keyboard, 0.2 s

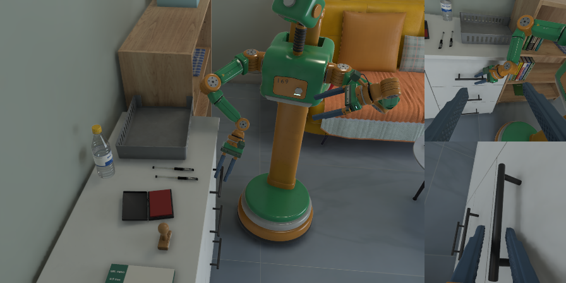R 37 1059 1110, -37 75 -54, -92 -39 8, 30. L 349 690 1059, -80 50 33, 21 -27 94, 80. Camera 1136, 0 62 78, 100 0 0

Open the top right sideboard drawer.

R> f1 s1
